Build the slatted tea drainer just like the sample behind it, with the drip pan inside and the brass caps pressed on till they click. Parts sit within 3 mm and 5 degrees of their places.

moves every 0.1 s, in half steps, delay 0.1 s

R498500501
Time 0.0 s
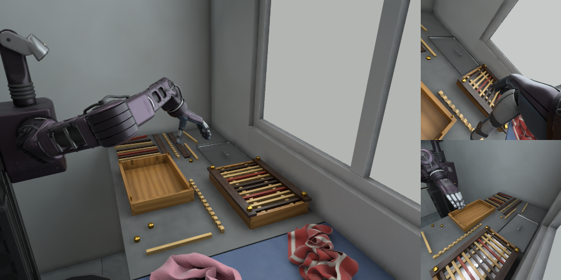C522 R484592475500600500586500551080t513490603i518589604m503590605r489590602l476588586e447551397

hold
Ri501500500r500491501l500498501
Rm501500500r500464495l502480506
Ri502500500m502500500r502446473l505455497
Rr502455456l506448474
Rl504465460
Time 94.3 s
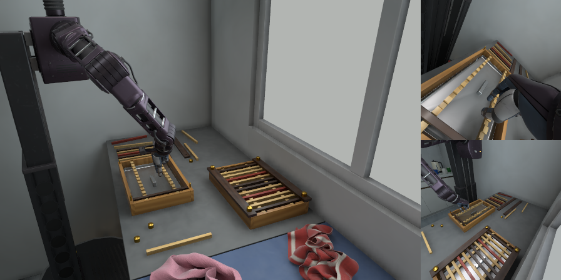C522 R451628487502600496459504591007t512526605i513554606m506537559r492534552l482532548e433531440

R471496618492494496500m499500502
R470498617490494497500t501499500r499500502
R470500617490494497500l500501501
R470500614492496496500t500499500m500500501
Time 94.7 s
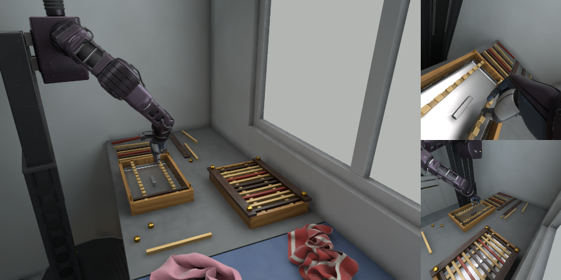C522 R446627510505599490455511589008t513525605i513554606m505537561r492534554l483532548e438537447

R469500615492496496500m500500501r500500502
R468498614492496496500r500500501l500500501
R467498616492494496500l500500501
R465500613494496495500m500500501
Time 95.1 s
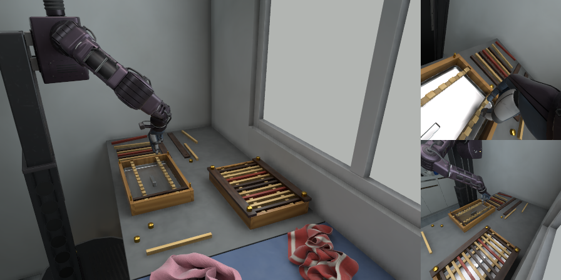C522 R440627532508599485453517586008t513524605i513554606m505537562r491534555l482532550e444548460

R461500611495498496500
R457498609
R451498608500502500500
R447500601503504500500
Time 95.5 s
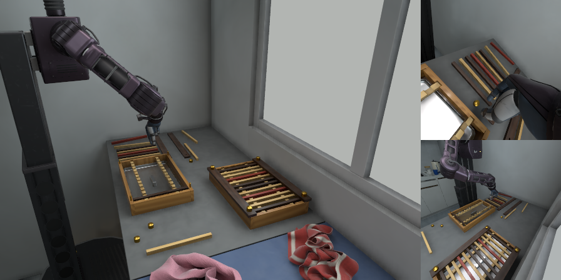C522 R433627554510598482452520585008t512524605i513554606m505537562r491534555l482532550e447559478

R440500599504506502500
R434500598507508503500
R431498593511510505500
R427500588513512505500
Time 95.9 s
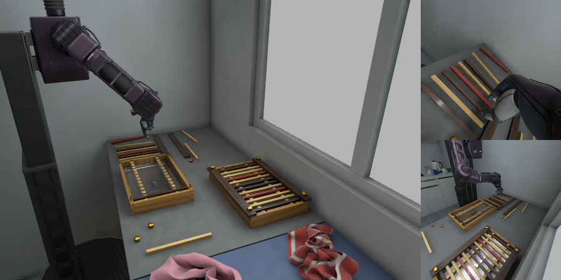C522 R421627574508599485455517588008t512524605i513554606m505537562r491534555l482532550e444567495

R424504583513512505500
R426510579513512505500
R430520574513512505500
R440532567513512505500e455528547
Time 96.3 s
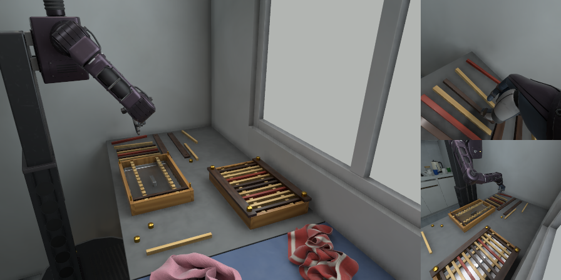C522 R407629590503600493462508592008t512524605i513554606m505537562r491534555l482532550e435575508

R452546553510510503500e458522542
R463556538508508501500e460518530
R477554523e465516517
R490546510
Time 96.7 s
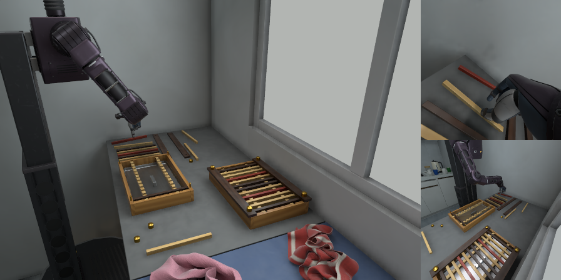C522 R398638600500600499468501595008t512524605i513554606m505537562r491534555l482532550e426579516

R497526502
hold
hold
R500500500
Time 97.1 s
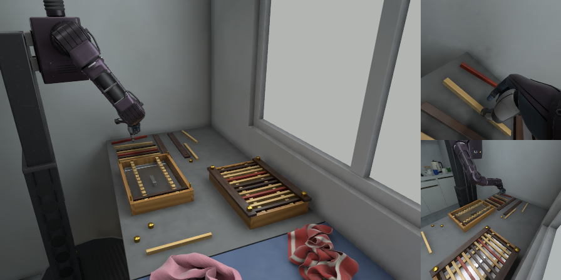C522 R397643601500600500468500595008t512524605i513554606m505537562r491534555l482532550e423581518

hold
R500506500t500496500i499503500
R502514499
R500524500501500502500t500497500
R501526502i500502500
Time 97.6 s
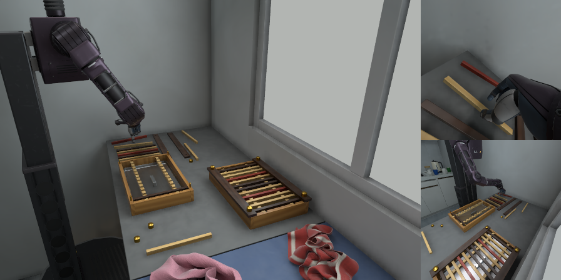C522 R398645601500600500468500595012t512521605i512556606m505537563r491534555l482532550e423581518

R501528502
R498524501
R498518501
hold
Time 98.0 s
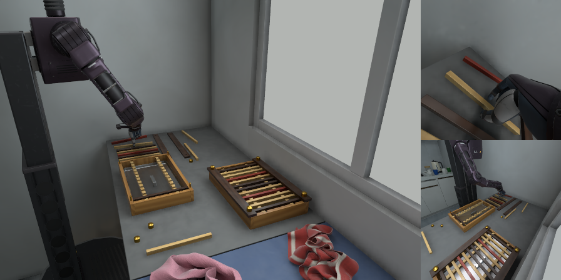C522 R398650601500600500469499595014t512521605i513558606m505537563r491534555l482532550e421582519

hold
hold
Rt500506500i500494500
hold
Rt500506500i500493500
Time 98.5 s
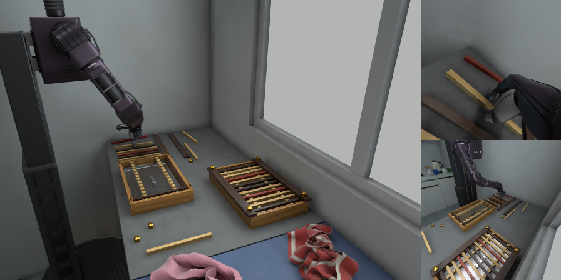C522 R398650601500600500469499595010t512523605i513556606m505537563r491534555l482532550e421582519

Rt500506500i501493500
Rt500505500i501493500
Rt500505500i501493500
Rt501504498i501495498
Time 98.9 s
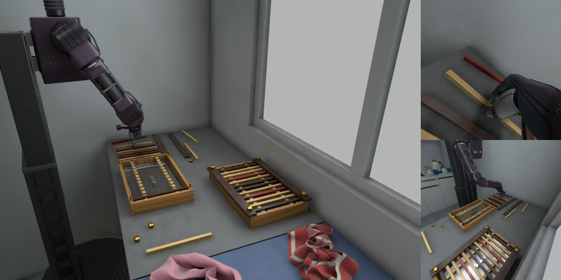C522 R398650601500600500469499595002t512528605i513549607m505537563r491534555l482532550e421582519

Rt501508497i501491496m500500498r500500499l500501499
Rt501513495i502487494m500500497r500500497l501500498
hold
Rm500500497l501500498
